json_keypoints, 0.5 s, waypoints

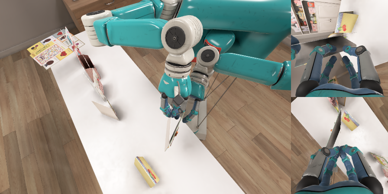R 501 -187 287, 43 3 -90, -57 -77 -30, 0, tips 0 -5 123, 7 0 122, 0 6 123, -6 0 123. L 476 -148 206, 84 -25 -49, -53 -58 -62, 24, tips 0 19 123, 19 0 123, 0 -19 123, -19 0 123. Camera 678 -204 683, -47 -15 -87, -20 98 -6
{"right": {"points": [449.5, -191.2, 395.2, 507.0, -179.6, 290.1, 495.7, -195.0, 284.1], "thumb": [0.0, -5.3, 123.2], "index": [6.7, 0.0, 122.5], "middle": [0.0, 6.2, 122.6], "ring": [-6.2, 0.0, 122.8]}, "left": {"points": [375.9, -118.1, 264.1, 464.6, -161.0, 192.0, 488.2, -135.3, 219.3], "thumb": [0.0, 19.0, 123.4], "index": [18.6, 0.0, 123.3], "middle": [0.0, -18.7, 123.0], "ring": [-18.7, 0.0, 123.0]}}

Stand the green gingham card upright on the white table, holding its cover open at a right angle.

{"right": {"points": [449.5, -191.1, 395.5, 507.1, -179.5, 290.4, 495.8, -194.9, 284.4], "thumb": [0.0, 13.7, 109.2], "index": [-14.3, -1.0, 107.5], "middle": [0.0, -14.8, 107.6], "ring": [16.7, 0.0, 106.1]}, "left": {"points": [395.2, -123.8, 252.1, 483.4, -167.5, 179.9, 507.3, -141.9, 207.3], "thumb": [0.0, 19.0, 123.5], "index": [19.1, 0.0, 123.3], "middle": [0.0, -19.1, 123.3], "ring": [-19.1, 0.0, 123.3]}}
